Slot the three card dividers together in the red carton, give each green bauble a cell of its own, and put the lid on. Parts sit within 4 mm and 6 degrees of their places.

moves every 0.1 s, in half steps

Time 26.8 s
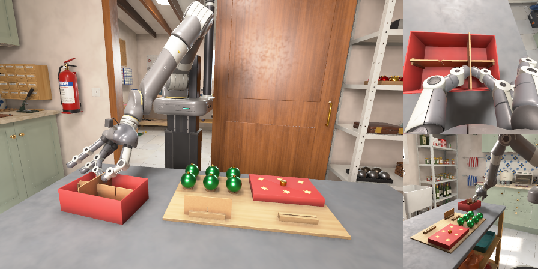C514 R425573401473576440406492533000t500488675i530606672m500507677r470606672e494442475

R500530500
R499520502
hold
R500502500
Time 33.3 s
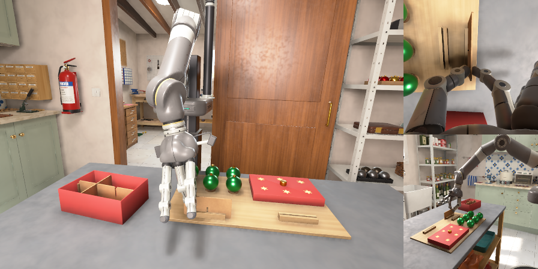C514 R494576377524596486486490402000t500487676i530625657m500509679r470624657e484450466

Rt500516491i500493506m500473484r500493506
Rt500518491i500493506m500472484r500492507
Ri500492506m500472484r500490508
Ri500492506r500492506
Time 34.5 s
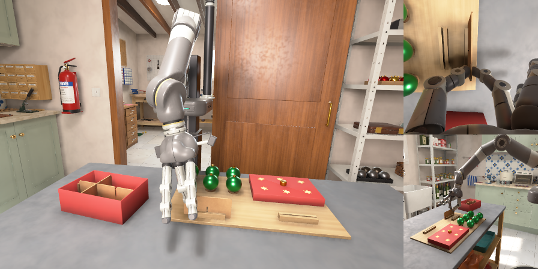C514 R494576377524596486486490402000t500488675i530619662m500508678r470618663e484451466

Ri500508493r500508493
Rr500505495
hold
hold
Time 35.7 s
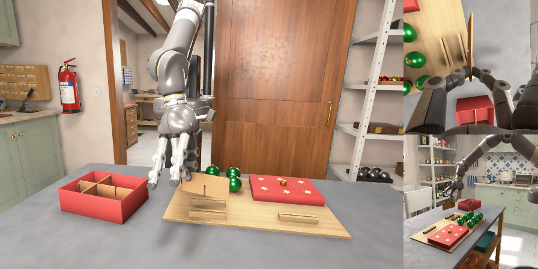C514 R493559378521596481463489408000t500488675i530626655m500508678r470621660e487439474

R478446510502536501500
R472448514500536500500
R465454516500536500500e519472533
R459462518502538501500
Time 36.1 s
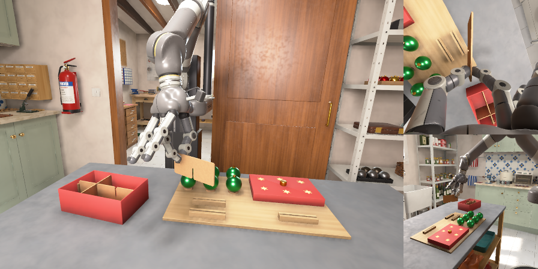C514 R485547381514596475436490424000t500488675i530626655m500508678r470621660e491432482

R456470520502538501500
R452478520499536502500
R447484523499536502500
R446490525502536501500
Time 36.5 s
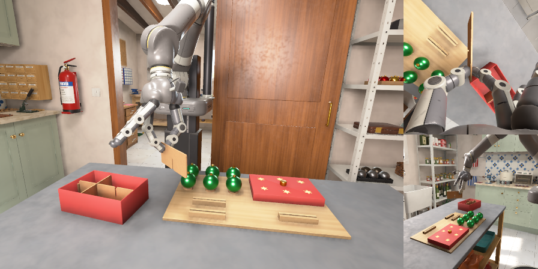C514 R474542386506596472417490445000t500488675i530626655m500508678r470621660e493428488

R445496522502536501500
R445500522500538500500
R446502525500538500500
R446504525501536503500
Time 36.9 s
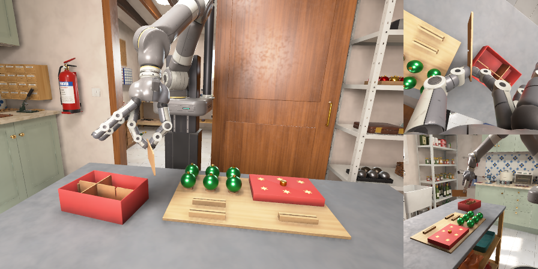C514 R462542392498596472405490471000t500488675i530626655m500508678r470621660e494426490

R445506522501536503500
R447512521500536500500
R449516524500538500500
R451524522499538502500
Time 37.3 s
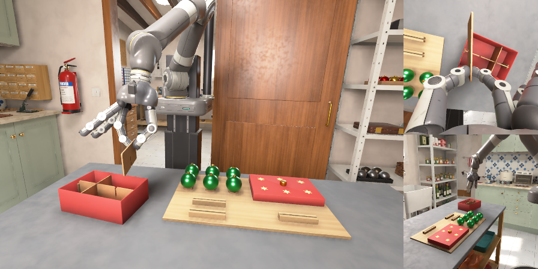C514 R450545397490596474400490500000t500488675i530626655m500508678r470621660e496428490

R455532517499536502500e525530481
R462544515502536501500
R471550512502534501500
R483550507499524502500
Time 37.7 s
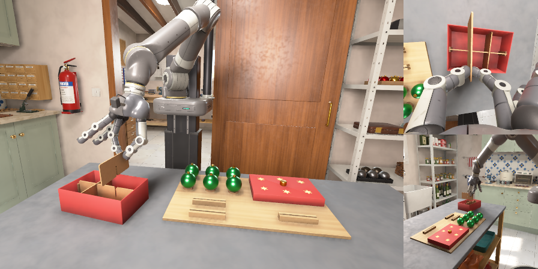C514 R442555400484596478404490526000t500488675i530626655m500508678r470621660e501435484

R492544504499512502500
R497526503
hold
hold
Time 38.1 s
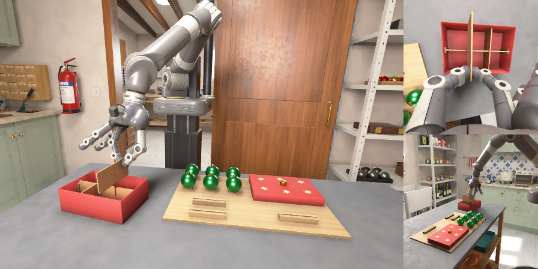C514 R441560400483596478405489529000t500488675i530626655m500508678r470621660e503439482

hold
R503502499499500504500
R504506499500500506500
R504512499
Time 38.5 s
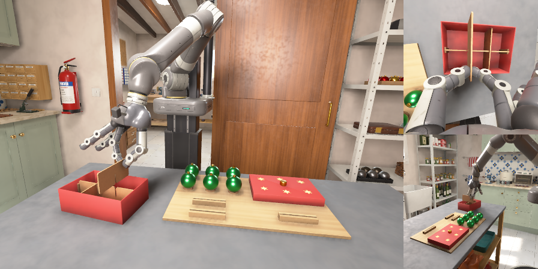C514 R442561400480595478405487529000t500488675i530626655m500508678r470621660e505440482

R500520500
R498528499
R500534500
R500538500
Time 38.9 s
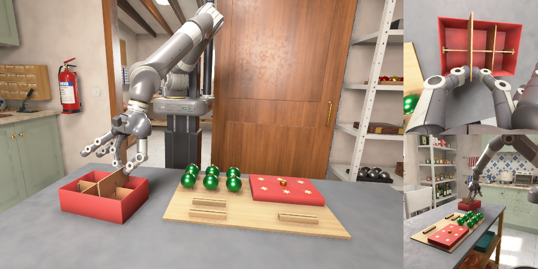C514 R442567400480596478405486529000t500488675i530626655m500508678r470621660e504443479

R500538500
R500538500
R499536502
R500528500
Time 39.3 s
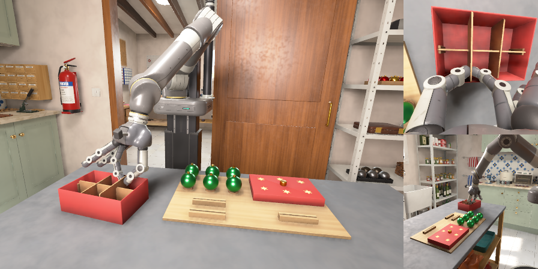C514 R442576400480596478405486529000t500488675i530626655m500508678r470621660e503447476

R500520500
R500510500
hold
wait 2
Rt500509496m500485493r500502498
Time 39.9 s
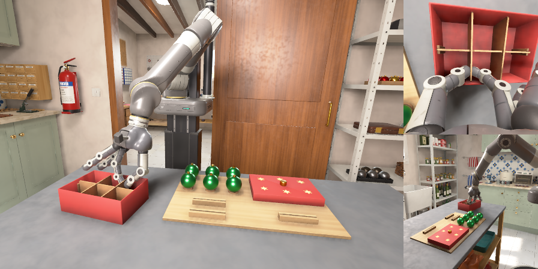C514 R442577400480595478405487529000t500488675i530626655m500508678r470621660e503448475

R500502500t500499500m500499500r500501500
Rt500498500m500501500
Rt500497500m500502500r500501499
R500496500t500497500m500503500r500499501
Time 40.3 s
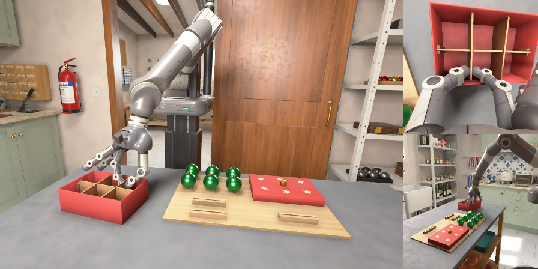C514 R442578400480595478405487529002t500485675i530626655m500510678r470621660e503448475

R499488502t500492500m500509500r500501500
R499474502t500491500i500499501m500511500r500502498
R500462500t500494500m500508500r500503497
R498446499r500503497
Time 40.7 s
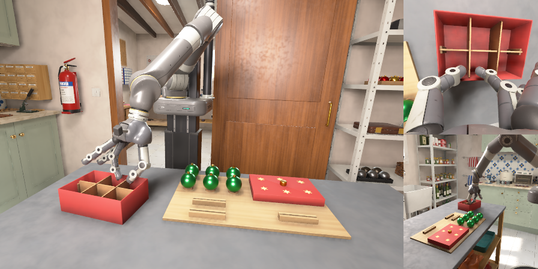C514 R442572400480595478405487529018t500478676i530626656m500520678r470620661e503445477

R500436500i500499501r500505496
R500444500t500499500
R500460500
R500480500
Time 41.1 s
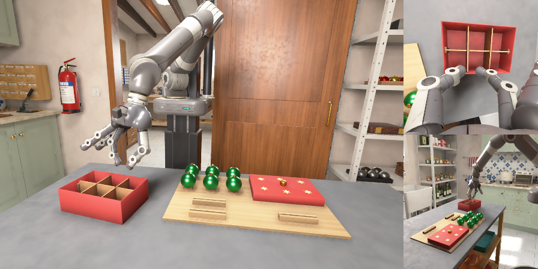C514 R442560400480595478405487529020t500477676i530625657m500521678r470625657e504440482

hold
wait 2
Rt500497502m500504501
Rt500480506m500520505
Rt500460507m500545505
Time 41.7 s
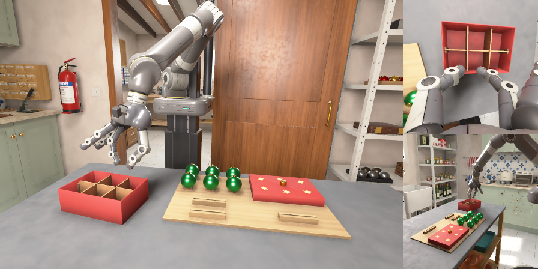C514 R442560400480595478405487529030t500473678i530625657m500526680r470625657e504440482

Rt500442501m500558500
Rt500449496m500551495
Rt500466494
Rt500482495
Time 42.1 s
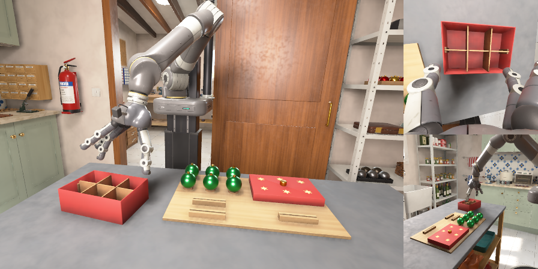C514 R442560400480595478405487529146t500417679i530625657m500586680r470625657e504440482

Rt500489496
hold
R506492502497502501500t500505499m500492500
R518480508491504501500t500511499m500489499
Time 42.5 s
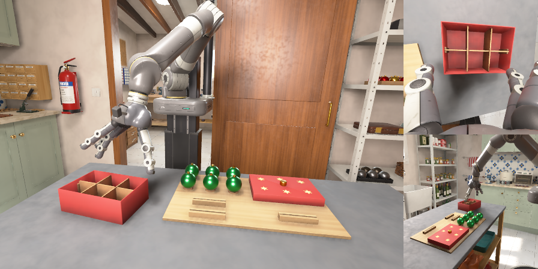C514 R442559400479595478405486529152t500409676i530625657m500588679r470625657e505439483

R539474515482506503500m500490499
R557478520474510509500t500509499m500490499
R567488525469514511500t500508500m500489500
R575496528467516511500t500508500m500488500
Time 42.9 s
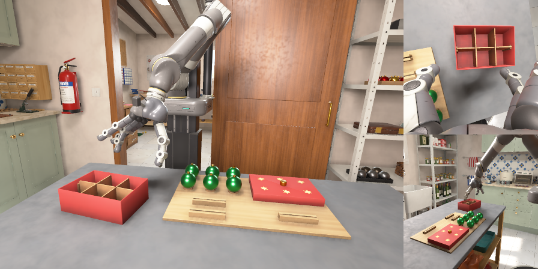C514 R452555403474590465408488537131t500421676i530625657m500575678r470625657e515434496

R578498531472518508500t500507500m500488500
R585500531482520505500t500507500m500488500e604550581
R588502526496520499500t500507500m500488500e594560569
R577506522512520489500t500507499m500488500
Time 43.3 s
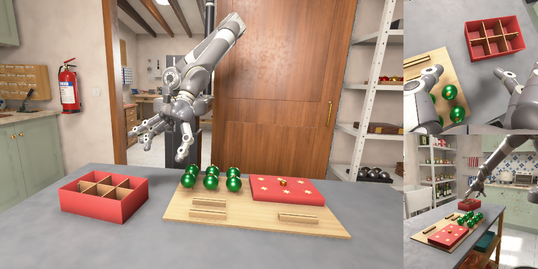C514 R472554410465582456415492553105t500430676i530625657m500559678r470625657e535442513

R562510517522520482500t500508499m500488500
R554514515526520479500t500509500m500488495
R550522514526518477500t500509500m500488490
R543532511527516475500t500510500m500487483
